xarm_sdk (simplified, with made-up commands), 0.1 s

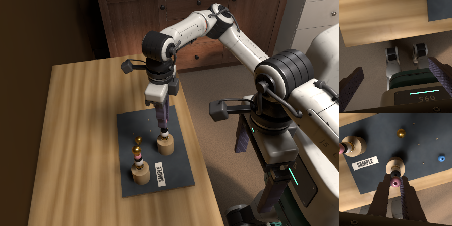R 438 -216 154, 0 0 -100, -42 -91 0, 19. L 296 75 279, 0 0 -100, 0 -100 0, 128. Base. Camera 490 364 807, -8 -68 -73, -99 16 -4
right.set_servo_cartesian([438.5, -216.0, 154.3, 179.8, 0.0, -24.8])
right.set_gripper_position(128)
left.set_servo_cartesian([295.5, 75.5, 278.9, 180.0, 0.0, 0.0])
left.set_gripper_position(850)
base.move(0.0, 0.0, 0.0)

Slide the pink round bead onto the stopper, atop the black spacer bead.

right.set_servo_cartesian([438.5, -216.0, 145.2, 179.8, 0.0, -24.8])
right.set_gripper_position(57)
left.set_servo_cartesian([295.5, 75.3, 278.9, 180.0, 0.0, 0.0])
